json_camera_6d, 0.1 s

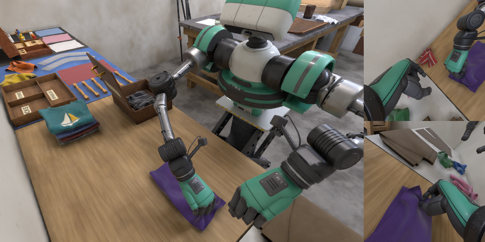R 68 270 638, 8 77 63, 65 44 -62, 0, tips 17 41 122, 18 55 124, 6 45 66, -10 42 58, -21 41 53. L 139 197 455, -9 75 66, 93 -17 32, 20, tips 15 -23 125, 15 -71 126, 6 -44 74, -10 -40 66, -21 -39 60. Base. Camera 641, 0 -78 -63
{"right": {"position": [0.068, 0.270, 0.638], "rotation": [0.756, -0.460, 0.466, 0.649, 0.440, -0.620], "gripper": 0.000, "thumb": [0.017, 0.041, 0.122], "index": [0.018, 0.055, 0.124], "middle": [0.006, 0.045, 0.066], "ring": [-0.010, 0.042, 0.058], "little": [-0.021, 0.041, 0.053]}, "left": {"position": [0.139, 0.197, 0.455], "rotation": [-0.354, -0.641, 0.681, 0.931, -0.173, 0.320], "gripper": 0.020, "thumb": [0.015, -0.023, 0.125], "index": [0.015, -0.071, 0.126], "middle": [0.006, -0.044, 0.074], "ring": [-0.010, -0.040, 0.066], "little": [-0.021, -0.039, 0.060]}, "base": [0.000, 0.000, 0.000]}

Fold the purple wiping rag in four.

{"right": {"position": [0.070, 0.272, 0.641], "rotation": [0.755, -0.463, 0.464, 0.649, 0.426, -0.631], "gripper": 0.006, "thumb": [0.014, 0.031, 0.125], "index": [0.015, 0.062, 0.126], "middle": [0.007, 0.044, 0.073], "ring": [-0.010, 0.040, 0.065], "little": [-0.021, 0.039, 0.059]}, "left": {"position": [0.140, 0.197, 0.455], "rotation": [-0.354, -0.641, 0.681, 0.931, -0.173, 0.320], "gripper": 0.020, "thumb": [0.015, -0.022, 0.125], "index": [0.015, -0.071, 0.126], "middle": [0.006, -0.044, 0.074], "ring": [-0.010, -0.040, 0.065], "little": [-0.021, -0.039, 0.060]}, "base": [0.000, 0.000, 0.000]}
